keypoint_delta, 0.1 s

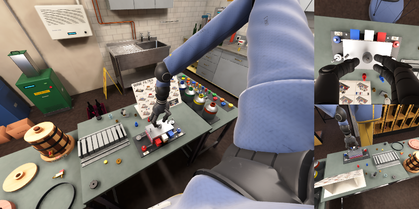R 19 606 494, -4 100 -1, -86 -4 -51, 38, tips 0 -31 176, 15 29 178, -15 30 178. Base. Camera 777, 0 67 74, 100 0 0

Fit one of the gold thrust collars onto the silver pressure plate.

R499467501494500494508501503t500506499i500495499m500495499 B500500500
